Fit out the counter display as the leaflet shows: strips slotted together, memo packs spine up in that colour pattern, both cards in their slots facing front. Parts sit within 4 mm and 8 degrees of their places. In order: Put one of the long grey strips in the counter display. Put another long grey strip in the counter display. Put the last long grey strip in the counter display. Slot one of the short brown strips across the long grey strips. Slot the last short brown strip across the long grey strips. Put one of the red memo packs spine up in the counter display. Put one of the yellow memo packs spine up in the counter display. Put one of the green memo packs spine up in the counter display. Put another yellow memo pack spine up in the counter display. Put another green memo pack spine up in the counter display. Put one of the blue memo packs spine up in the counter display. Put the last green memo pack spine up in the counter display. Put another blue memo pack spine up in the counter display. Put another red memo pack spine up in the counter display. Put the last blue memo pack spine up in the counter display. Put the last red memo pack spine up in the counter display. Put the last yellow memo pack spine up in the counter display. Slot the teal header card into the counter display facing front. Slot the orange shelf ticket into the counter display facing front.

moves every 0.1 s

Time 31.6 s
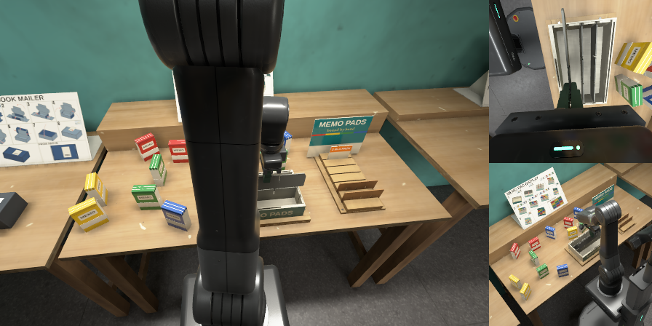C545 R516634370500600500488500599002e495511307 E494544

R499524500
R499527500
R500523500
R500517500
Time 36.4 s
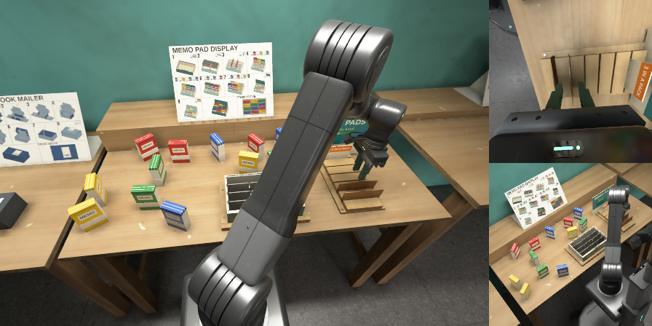C545 R597647389500600500488500599030e538535342 E494544

hold
hold
R499509499
R499518499
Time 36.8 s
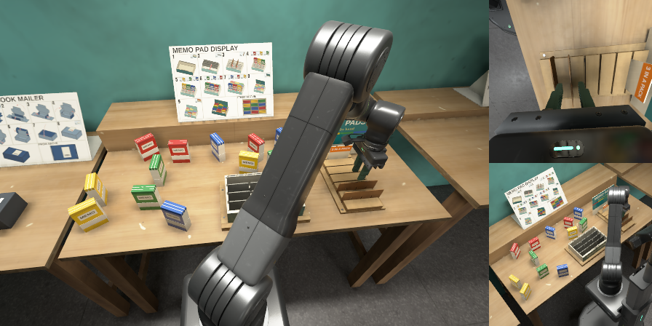C545 R597650389500600500488500599030e538535343 E494544

R500523499
R500523499
R499523499
R499521499
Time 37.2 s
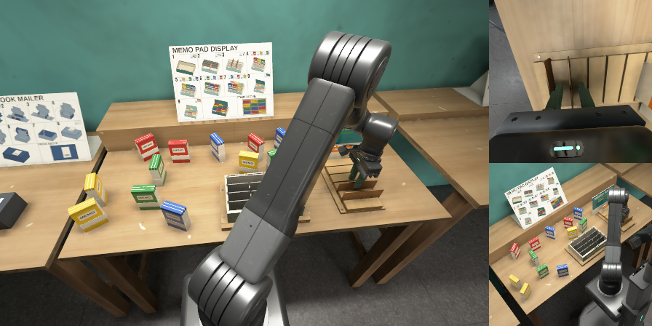C545 R597660389500600500488500599030e541540347 E494544

R499512499
hold
hold
R499499499500500500470
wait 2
